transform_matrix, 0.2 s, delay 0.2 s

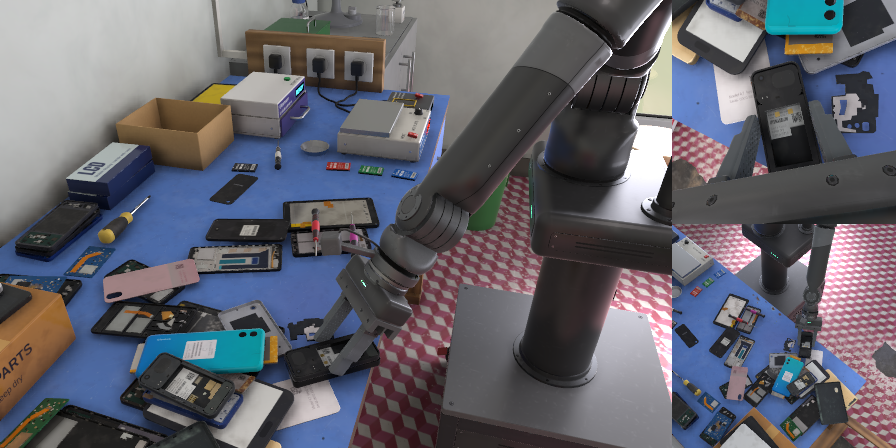R 407 570 28, 48 36 -80, 58 -81 -2, 52. Camera 259 1092 582, 22 -81 -55, -96 -26 0
matrix: 0.655 0.583 0.481 0.407 0.456 -0.812 0.363 0.570 0.602 -0.019 -0.798 0.028; gripper: 0.052

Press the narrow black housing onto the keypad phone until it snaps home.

matrix: 0.662 0.585 0.468 0.407 0.467 -0.811 0.352 0.570 0.586 -0.015 -0.810 0.031; gripper: 0.042
